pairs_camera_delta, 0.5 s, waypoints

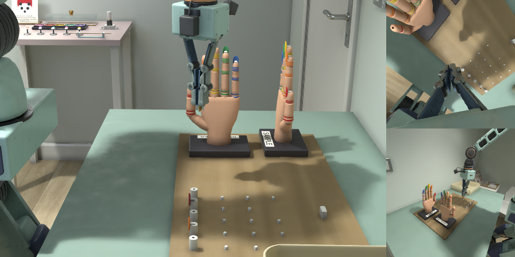R 14 -66 1171, 0 94 35, 85 19 -49, 2. Base. Camera 546, 0 -94 -35

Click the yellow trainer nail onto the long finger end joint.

position x=+20 y=-109 z=+58 rotation rx=-0.1 ry=+30.1 rz=+11.2 grip=-2 | base forward=+0 left=+0 turn_left=+0.0
